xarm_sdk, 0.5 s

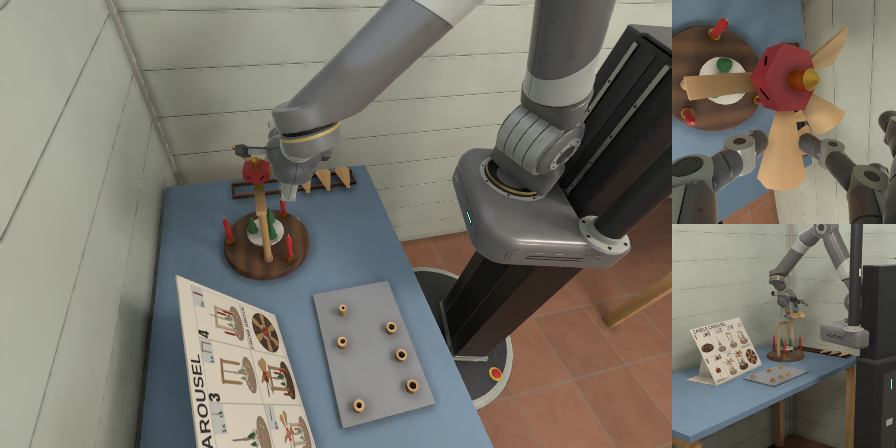R 560 -2 277, 21 -56 -80, 4 -81 58, 30, tips 0 -28 176, 30 100 174, 0 25 178, -30 102 174. Base. Camera 473 573 774, -4 -65 -76, -100 -1 6
arm.set_servo_cartesian([559.7, -1.5, 276.7, 143.9, -8.5, 9.1])
arm.set_gripper_position(166)
arm.move_thumb(0.0, -28.3, 175.8)
arm.move_index(30.3, 100.2, 173.6)
arm.move_middle(0.0, 24.7, 178.4)
arm.move_ring(-30.3, 101.8, 173.5)
base.move(0.0, 0.0, 0.0)

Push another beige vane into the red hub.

arm.set_servo_cartesian([564.0, -23.3, 277.4, 142.4, -8.1, 29.0])
arm.set_gripper_position(84)
arm.move_thumb(0.0, -22.8, 174.0)
arm.move_index(30.3, 100.5, 173.0)
arm.move_middle(0.0, 17.3, 176.4)
arm.move_ring(-30.3, 101.7, 173.6)
